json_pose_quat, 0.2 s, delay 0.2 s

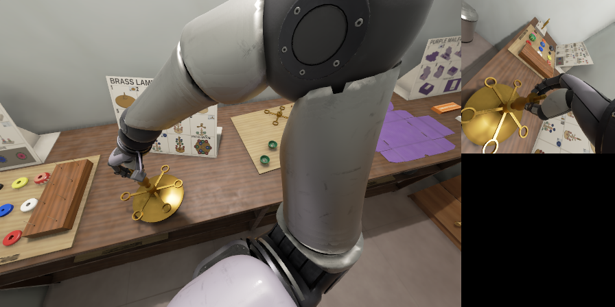R 424 81 182, 0 0 -100, 54 84 0, 19, tips 15 25 104, 20 56 105, 6 57 104, -9 36 47. Base. Head -31 54. Camera 113 -39 557, 51 -30 -81, -51 -86 0
{"arm": {"position": [0.424, 0.081, 0.182], "rotation": [0.001, 0.281, 0.960, 0.001], "gripper": 0.019, "thumb": [0.015, 0.025, 0.104], "index": [0.020, 0.056, 0.105], "middle": [0.006, 0.057, 0.104], "ring": [-0.009, 0.036, 0.047]}, "base": [0.000, 0.000, 0.000], "head": [-0.538, 0.941]}

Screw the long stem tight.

{"arm": {"position": [0.424, 0.082, 0.182], "gripper": 0.026, "thumb": [0.015, 0.021, 0.104], "index": [0.020, 0.060, 0.105], "middle": [0.007, 0.060, 0.105]}}
